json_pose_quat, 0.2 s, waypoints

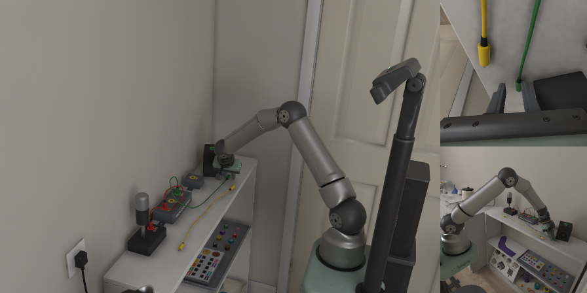R 560 -378 24, 4 -54 -84, 100 6 1, 26. Camera 10 1392 1069, 29 -85 -44, -94 -33 3
{"arm": {"position": [0.560, -0.378, 0.024], "rotation": [0.209, 0.658, 0.697, -0.193], "gripper": 0.026}}

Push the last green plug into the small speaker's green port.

{"arm": {"position": [0.566, -0.378, 0.025], "rotation": [0.214, 0.655, 0.696, -0.200]}}
